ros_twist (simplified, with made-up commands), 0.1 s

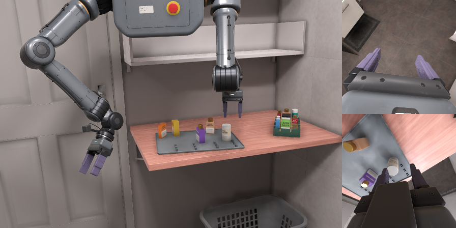R 257 -306 130, 0 -1 -100, -21 -98 1, 59. L -204 271 53, -59 33 -74, 70 67 -26, 94. Base. Camera -1241 -125 536, 96 8 -25, 7 -100 -4

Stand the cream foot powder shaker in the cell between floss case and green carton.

right_twist: {linear: {x: -0.031, y: 0.086, z: -0.041}, angular: {x: 0.04, y: 0.03, z: 0.08}}
right_gripper: {position: 0.059}
left_twist: {linear: {x: 0.000, y: 0.000, z: 0.000}, angular: {x: 0.00, y: 0.00, z: 0.00}}
left_gripper: {position: 0.094}
cmd_vel: {linear: {x: 0.000, y: 0.000}, angular: {z: 0.00}}
